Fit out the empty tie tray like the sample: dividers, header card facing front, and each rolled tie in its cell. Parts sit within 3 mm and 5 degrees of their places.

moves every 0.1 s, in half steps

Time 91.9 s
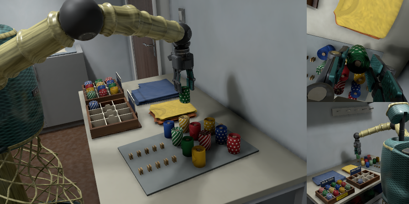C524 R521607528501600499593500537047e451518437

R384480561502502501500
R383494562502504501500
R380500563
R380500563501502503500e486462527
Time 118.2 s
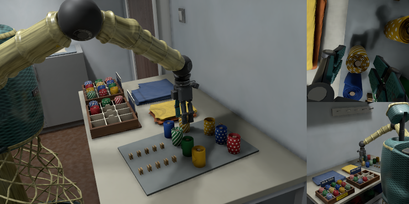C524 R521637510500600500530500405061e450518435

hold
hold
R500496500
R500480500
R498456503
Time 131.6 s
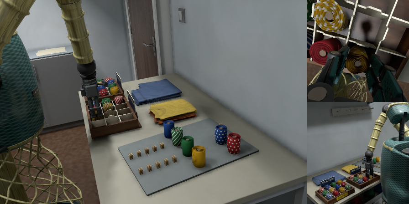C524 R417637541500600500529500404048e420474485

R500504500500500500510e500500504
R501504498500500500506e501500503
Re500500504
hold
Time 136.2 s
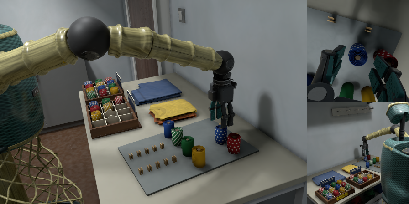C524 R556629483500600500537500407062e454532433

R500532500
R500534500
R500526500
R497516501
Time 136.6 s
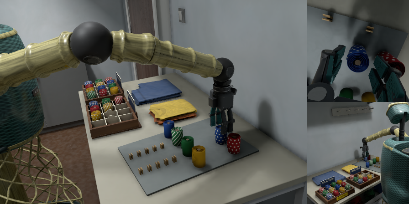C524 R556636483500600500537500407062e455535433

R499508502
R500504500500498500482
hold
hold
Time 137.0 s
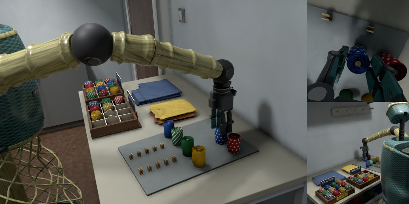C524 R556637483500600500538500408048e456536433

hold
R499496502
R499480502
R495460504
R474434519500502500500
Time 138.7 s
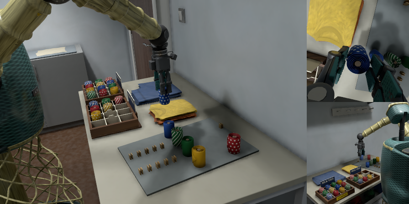C524 R501607524501600500534499406048e437492440

R399474579501502503500e474456543
R399472579501502503500e474456547
R399474579e473458549
R398476581502502501500e471460552
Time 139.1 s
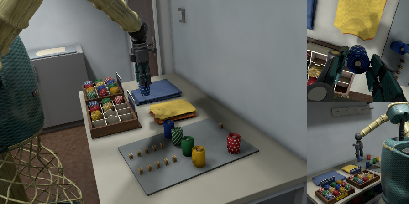C524 R477600543500600499532499405048e431482451

R397482578502504501500
R399494579
R400512577
R412540568501502503500
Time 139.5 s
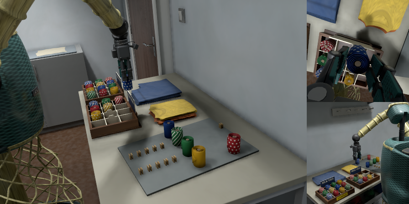C524 R455599559500600500530499405048e425475464

R429562555
R457568532
R479562515e509516547
R492546505e507512530
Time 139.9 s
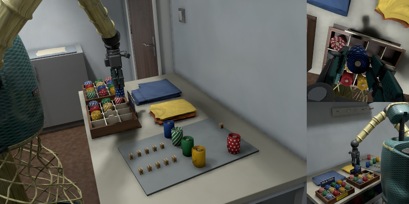C524 R445613567499600499529500404048e426478477

R497532501e506510518
R500516500e505506508
R500508500e502504504
Re501500503
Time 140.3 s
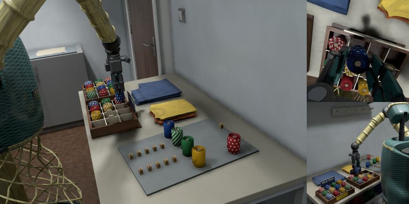C524 R444617567499600500529500404048e427479480

hold
hold
hold
R502516501
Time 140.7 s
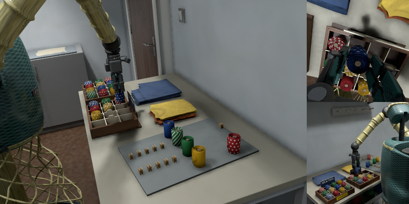C524 R445618567499600500529500404048e427479480

R502534501
R500552500
R500560500
R498560499
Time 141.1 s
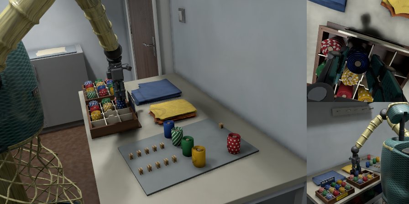C524 R445629567499600500529500404048e430484485

R499552502
R500538500
R498526499
R498514499
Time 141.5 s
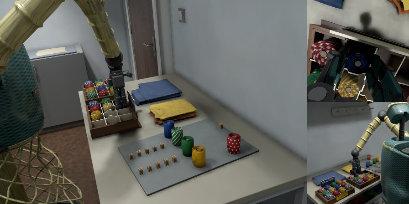C524 R445637567499600500529500404048e433489489

R500506500501500498510
R500502500501500498506
R500502500
hold
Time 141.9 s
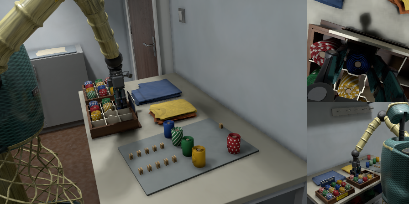C524 R445637567500600500529500404054e433488490

hold
hold
R500478500
R504454498
R515424483500506500500e481464451
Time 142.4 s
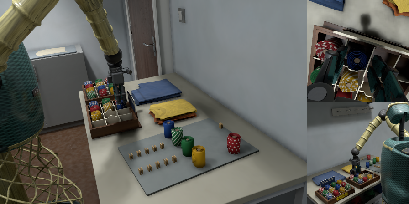C524 R445631567500600500529500404054e432486487

R530412466499512502500e478458433
R559432437500522500500e489470418
R582466411500530500500e501488417
R593490400499534502500
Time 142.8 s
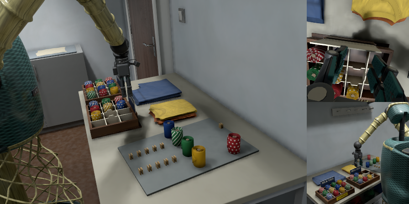C524 R459619552500600500512500401054e429480471

R594500398499536502508
R592506399498536499500
R593506397498536499500
R593508397498536499500e506512448
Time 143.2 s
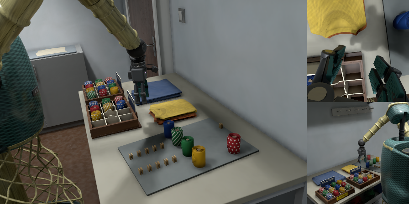C524 R476619533499600500488500401062e431482455

R593510400498534499500
R588512404498534499500
R584516408498532499500
R571520421499528497500
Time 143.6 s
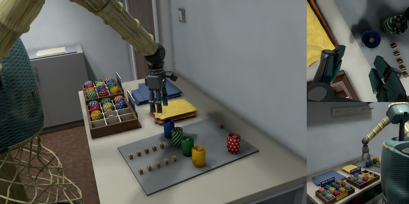C524 R497623510499600500461500408062e434487444

R554520441499520497500
R533522464498512499500
R518520483498506499500
R508516495
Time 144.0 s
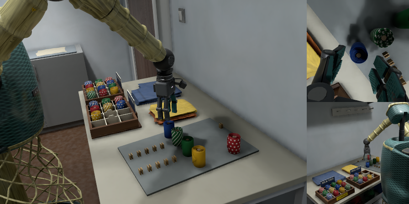C524 R504627503499600500454500411062e436492441

R503508499
R499502502
hold
hold
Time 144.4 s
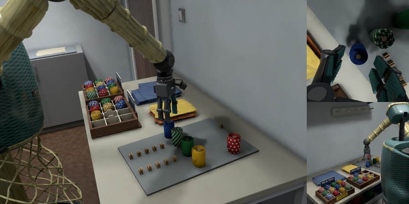C524 R504628503500600500454500411062e437492441

hold
R498512499500502500500
R499526497
R501534498e511512513
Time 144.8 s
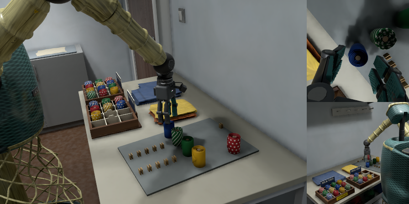C524 R503630502500600500453500412062e438493442

R500532500
R499526502
R500518500
R501510498
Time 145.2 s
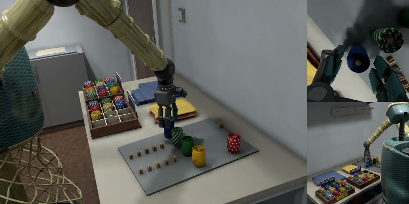C524 R504636502500600500453500412062e440496444

R500504500500500500482
hold
hold
hold
R500496500
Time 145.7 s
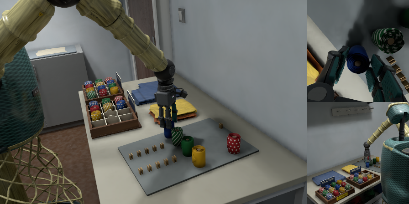C524 R504637502500600500453500412048e440496444

R500482500
R493462503500498500500
R470444519500490500500
R440436538500480500500
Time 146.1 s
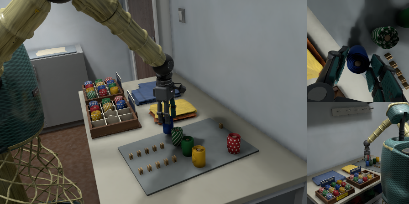C524 R501630504500600500456500410048e437492443

R416442554500474500500
R401456564499470502500
R394472567499466502500e467456527
R394478567499466502500
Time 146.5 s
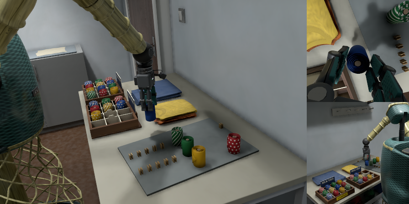C524 R481620516500600499477500403048e429481446

R393478569501466503500
R391478568502466501500
R391482568502464501500
R393484569501466503500e479476539
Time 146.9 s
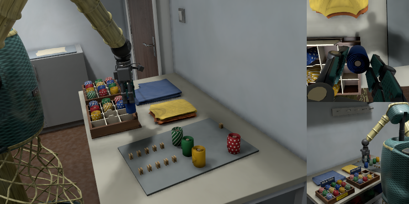C524 R458616530501600500502500400048e423474453

R397488566501468503500
R404492561501470503500
R422500548501474503500
R442508538502480501500
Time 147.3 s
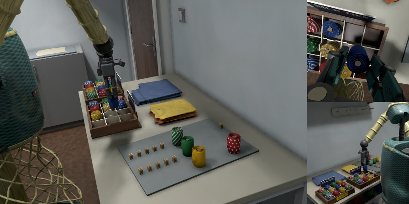C524 R440614542500600499522499402048e419470462

R465514523502488501500
R480516514
R492512505
R499506502
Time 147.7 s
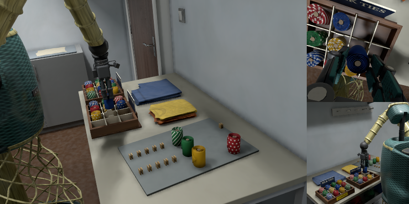C524 R433617546500600500529500404048e420471467

R500502500500498500500
hold
hold
R498516499
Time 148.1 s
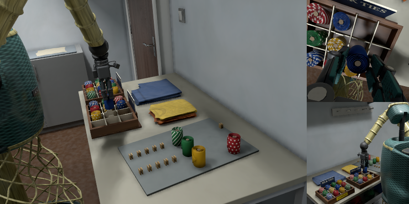C524 R433617546500600500530500405048e420471467

R498534499
R498552499
R499562502e516520551
R500562500
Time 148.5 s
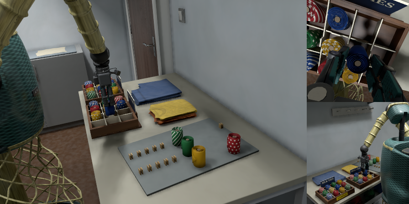C524 R433628546499600500530500405048e424475474

R499552502
R500538500
R498524499
R498514499
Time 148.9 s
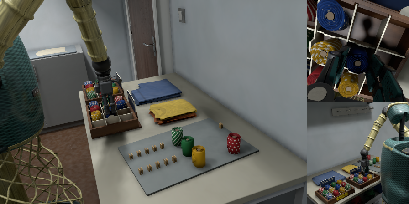C524 R433636546500600500530500404048e426478481

R500506500500500500510
R500506500500500500506
hold
hold
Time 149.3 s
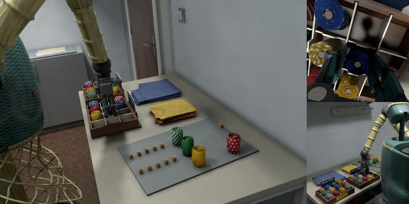C524 R433638546499600500530500404054e426479482

hold
hold
hold
R500478500
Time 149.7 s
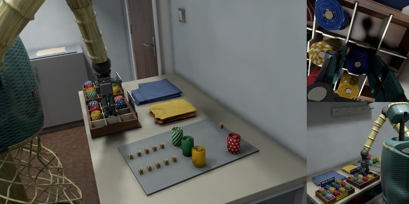C524 R433637546500600500530500404054e426479482

R503454499
R514426488
R533414473e481472407
R566432449
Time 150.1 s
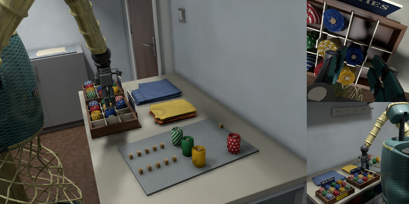C524 R437623543500600500530500405054e423474468

R593464430
R608488418
R609500416498500499508
R605504419
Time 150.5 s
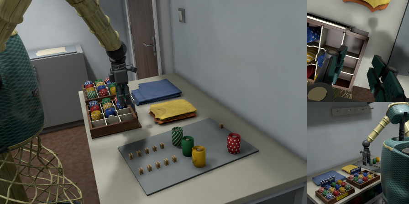C524 R458619527499600500530500405057e427479446

R607506420e518536431
R608506418e517538438
R609508416e517540440
R608508418e517542445
